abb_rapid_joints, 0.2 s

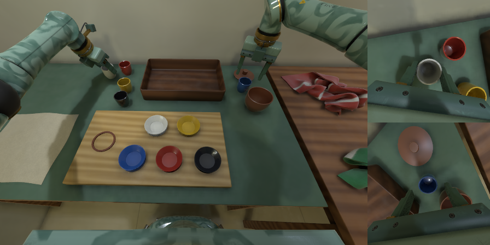R joints 107 30 -96 59 -119 106 -159, 656 -255 87, 0 0 -100, -42 -91 0, 73. L joints 89 32 -65 43 100 -84 6, 741 336 47, 34 -16 -93, -43 -90 -1, 51. Torso joints 217. Base. Head 0 56. Camera 193 0 437, 56 0 -83, 0 -100 0
T_ROB_R: MoveAbsJ [106.7,29.6,-95.8,59.3,-119.4,106.2,-159.1], vmax, fine, tool0;
T_ROB_R: g_MoveTo 73.1;
T_ROB_L: MoveAbsJ [89.5,31.7,-65.1,43.1,100.0,-84.5,6.3], vmax, fine, tool0;
T_ROB_L: g_MoveTo 50.6;
Set_torso [216.9];
Set_base [0.0,0.0,0.0];
Set_head [0.0,56.1];

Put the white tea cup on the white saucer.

T_ROB_L: MoveAbsJ [92.3,32.4,-64.5,44.8,101.7,-89.2,9.4], vmax, fine, tool0;
T_ROB_L: g_MoveTo 46.6;
Set_base [0.2,0.0,0.0];
